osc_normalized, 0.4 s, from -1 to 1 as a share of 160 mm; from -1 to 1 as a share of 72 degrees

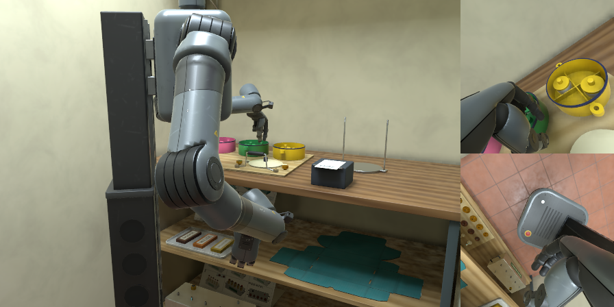R 190 -6 751, 14 92 -36, -29 -31 -91, 35, tips 17 21 124, 26 72 125, 6 73 124, -15 73 121. L 370 635 943, 0 -1 -100, -50 -87 1, 10, tips 17 -28 124, 25 -65 125, 6 -44 75, -13 -40 66. Base. Camera -8 -1023 1244, 14 97 -21, 99 -15 -1

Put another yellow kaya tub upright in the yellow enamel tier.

[0.000, 0.000, 0.000, 0.000, 0.000, 0.000, 0.28, 0.000, 0.000, 0.000, 0.000, 0.000, 0.000, 0.000, 0.000, 0.000, 0.000, 0.000, 0.000, -0.590, 0.117, -0.009, -0.006, 0.003, 0.110, 0.79, 0.000, 0.000, 0.000, 0.000, 0.000, 0.000, 0.000, 0.000, 0.000, 0.000, 0.000, 0.000, 0.000, 0.000, 0.000]
